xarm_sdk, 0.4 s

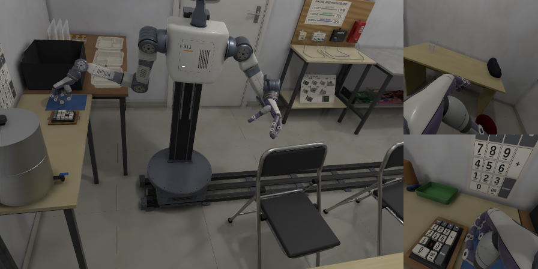R 75 -676 53, 48 6 -87, 15 -99 1, 5, tips 17 33 107, 18 59 108, 7 45 63, -10 43 56, -22 42 51. L 494 263 275, 52 -65 -56, -81 -58 -7, 96, tips 15 12 123, 21 -106 124, 4 -106 125, -13 -107 122, -28 -104 102. Base. Camera 1414 -153 955, -77 15 -62, 8 99 13
right.set_servo_cartesian([75.4, -675.6, 52.6, 179.2, -29.2, 8.8])
right.set_gripper_position(41)
right.move_thumb(17.3, 32.6, 106.6)
right.move_index(18.2, 59.3, 107.8)
right.move_middle(6.6, 45.3, 62.7)
right.move_ring(-10.0, 43.1, 55.8)
right.move_little(-21.8, 41.8, 50.8)
left.set_servo_cartesian([494.1, 262.7, 275.0, -172.4, -55.5, -60.6])
left.set_gripper_position(850)
left.move_thumb(15.0, 12.0, 123.1)
left.move_index(21.1, -105.6, 124.2)
left.move_middle(4.0, -106.2, 125.3)
left.move_ring(-12.6, -106.9, 121.5)
left.move_little(-28.2, -104.4, 102.2)
base.move(0.0, 0.0, 0.0)

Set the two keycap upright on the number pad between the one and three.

right.set_servo_cartesian([106.2, -659.5, 51.9, 179.0, -29.8, 47.2])
right.set_gripper_position(0)
right.move_thumb(17.6, 37.7, 103.9)
right.move_index(19.1, 53.2, 104.7)
right.move_middle(6.7, 44.5, 63.3)
right.move_ring(-10.1, 43.4, 55.6)
right.move_little(-20.9, 40.9, 51.5)
left.set_servo_cartesian([494.4, 262.5, 274.7, -172.4, -55.4, -60.6])
